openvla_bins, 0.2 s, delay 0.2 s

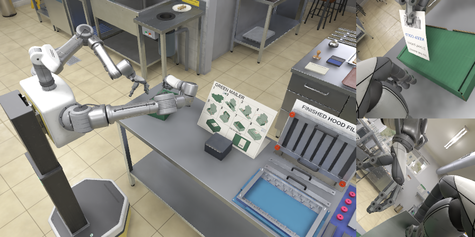R -91 -212 1799, -41 15 90, -67 -72 -19, 0, tips 17 43 134, 18 55 135, 7 49 68, -11 46 60. L -256 -163 1819, -16 80 58, -78 25 -57, 104, tips 9 10 133, 24 -112 135, 6 -112 135, -11 -113 131. Base. Camera 1245, -1 -73 -68

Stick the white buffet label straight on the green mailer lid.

131 135 133 128 127 129 0 128 128 128 128 128 128 128 128 128 128 128 128 132 128 128 128 128 128 255 128 128 128 128 128 128 128 128 128 128 128 128 128 128 128
